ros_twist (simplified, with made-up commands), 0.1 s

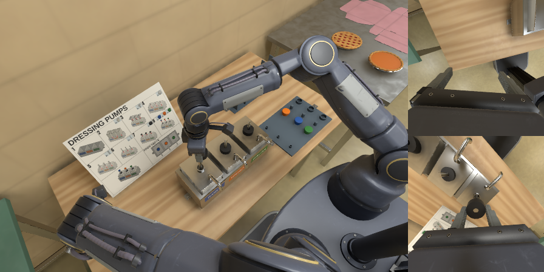R 462 146 265, 0 0 -100, -72 70 0, 43. L 359 448 303, 0 0 -100, -35 -94 0, 110. Base. Camera 157 346 906, 45 -32 -83, -64 -76 -5

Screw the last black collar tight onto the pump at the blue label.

right_twist: {linear: {x: 0.002, y: 0.012, z: -0.137}, angular: {x: 0.00, y: -0.02, z: 0.11}}
right_gripper: {position: 0.030}
left_twist: {linear: {x: 0.000, y: 0.000, z: 0.000}, angular: {x: 0.00, y: 0.00, z: 0.00}}
left_gripper: {position: 0.110}
cmd_vel: {linear: {x: 0.000, y: 0.000}, angular: {z: 0.00}}
